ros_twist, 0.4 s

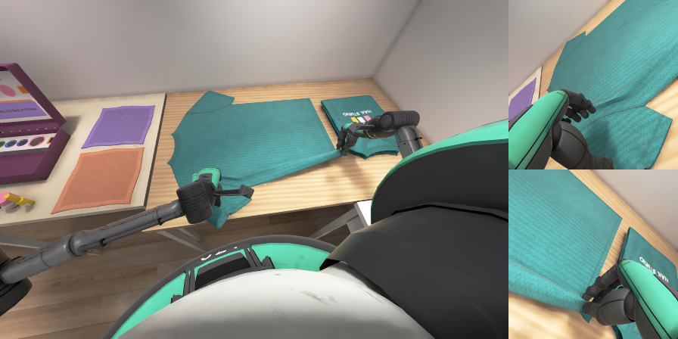R 349 -482 72, -12 4 -99, 97 -19 -12, 0, tips 16 38 126, 23 52 126, 4 52 126, -12 47 122, -28 49 109. L 337 1 71, 3 0 -100, -98 20 -3, 72, tips 15 -3 124, 21 -90 126, 4 -90 125, -12 -90 122, -27 -89 109. Base. Head -20 56. Camera 86 -24 574, 49 -19 -85, -34 -94 2

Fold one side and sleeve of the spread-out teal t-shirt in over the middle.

right_twist: {linear: {x: 0.000, y: 0.000, z: 0.000}, angular: {x: 0.00, y: 0.00, z: 0.00}}
right_gripper: {position: 0.000}
right_thumb: {thumb_x: 0.000, thumb_y: 0.000, thumb_z: 0.000}
right_index: {index_x: 0.000, index_y: 0.000, index_z: 0.000}
right_middle: {middle_x: 0.000, middle_y: 0.000, middle_z: 0.000}
right_ring: {ring_x: 0.000, ring_y: 0.000, ring_z: 0.000}
right_little: {little_x: 0.000, little_y: 0.000, little_z: 0.000}
left_twist: {linear: {x: -0.028, y: 0.007, z: -0.071}, angular: {x: 0.00, y: 0.00, z: 0.00}}
left_gripper: {position: 0.072}
left_thumb: {thumb_x: 0.000, thumb_y: 0.000, thumb_z: 0.000}
left_index: {index_x: 0.000, index_y: 0.000, index_z: 0.000}
left_middle: {middle_x: 0.000, middle_y: 0.000, middle_z: 0.000}
left_ring: {ring_x: 0.000, ring_y: 0.000, ring_z: 0.000}
left_little: {little_x: 0.000, little_y: 0.000, little_z: 0.000}
cmd_vel: {linear: {x: 0.000, y: 0.000}, angular: {z: 0.000}}
head: {pan: 0.00, tilt: 0.00}
